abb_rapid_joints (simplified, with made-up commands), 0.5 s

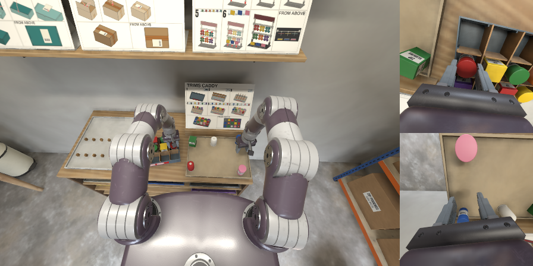R joints 6 50 33 78 2 19 -20, 468 -229 937, 1 1 -100, -21 98 1, 49. L joints 0 64 29 60 0 28 12, 512 192 891, -2 0 -100, -22 98 0, 43. Torso joints 893. Base. Camera 16 3 1757, 57 2 -82, 4 -100 0
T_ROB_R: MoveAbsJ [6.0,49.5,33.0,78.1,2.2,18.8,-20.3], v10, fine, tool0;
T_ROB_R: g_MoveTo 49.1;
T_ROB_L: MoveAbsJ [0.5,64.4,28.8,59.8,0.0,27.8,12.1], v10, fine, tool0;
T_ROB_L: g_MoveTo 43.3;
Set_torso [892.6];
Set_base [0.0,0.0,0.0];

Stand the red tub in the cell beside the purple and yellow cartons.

T_ROB_R: MoveAbsJ [6.0,49.6,32.9,78.1,2.2,18.9,-20.3], v10, fine, tool0;
T_ROB_L: MoveAbsJ [0.7,64.7,28.7,59.6,0.6,27.7,11.4], v10, fine, tool0;
T_ROB_L: g_MoveTo 58.3;
